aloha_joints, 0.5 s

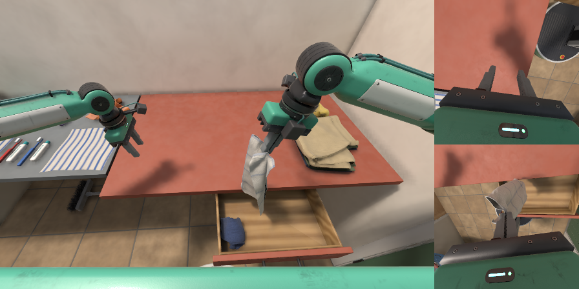R joints 88 47 -71 128 104 -90 75, 423 -129 1105, -4 25 -97, 11 -96 -25, 2. L joints 93 61 -98 112 95 -75 -37, 537 283 975, 2 -18 -98, -100 -6 -1, 46. Torso joints 655. Base. Head 0 48. Camera 134 0 1444, 67 0 -75, 0 -100 0
[1.618, 1.067, -1.718, 1.951, 1.651, -1.314, -0.649, 0.42, 1.543, 0.826, -1.248, 2.232, 1.816, -1.579, 1.314, 0.02, 0.655, 0.000, 0.000, 0.000, -0.001, 0.839]

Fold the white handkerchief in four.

[1.618, 1.067, -1.718, 1.952, 1.651, -1.314, -0.648, 0.42, 1.502, 0.698, -1.215, 2.056, 1.818, -1.491, 1.216, 0.00, 0.655, 0.000, 0.000, -0.001, -0.003, 0.839]
